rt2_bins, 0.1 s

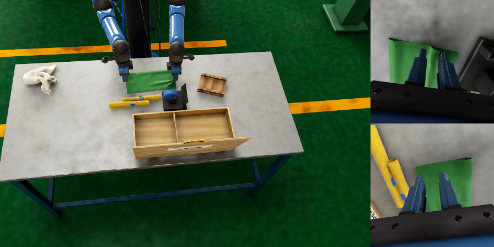R 507 -122 957, 0 0 -100, -100 0 0, 26. L 497 147 908, -1 0 -100, 100 0 -1, 23. Base. Camera 1534 -88 2312, -46 15 -88, 18 98 8

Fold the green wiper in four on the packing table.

0 128 128 128 128 128 128 185 128 128 124 128 128 128 194 128 128 128
